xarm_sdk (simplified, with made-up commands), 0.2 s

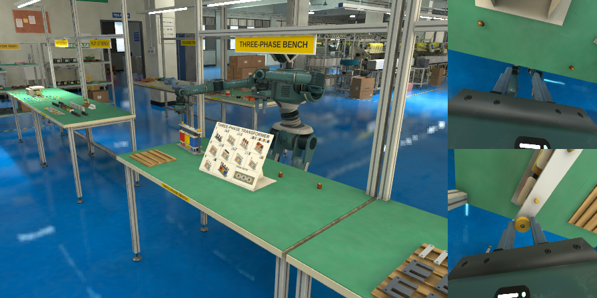R 538 -521 968, 0 0 -100, 83 56 0, 31. L 421 123 1124, 0 0 -100, 0 -100 0, 43. Base. Camera 1843 1436 1506, -63 -72 -30, -75 66 0
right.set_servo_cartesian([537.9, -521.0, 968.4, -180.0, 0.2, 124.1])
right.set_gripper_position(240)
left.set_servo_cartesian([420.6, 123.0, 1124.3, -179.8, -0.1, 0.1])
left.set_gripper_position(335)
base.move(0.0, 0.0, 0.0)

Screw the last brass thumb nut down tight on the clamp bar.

right.set_servo_cartesian([538.3, -521.1, 967.7, -180.0, 0.2, 116.5])
right.set_gripper_position(1)
left.set_servo_cartesian([420.8, 122.9, 1124.1, -179.8, -0.1, 0.1])
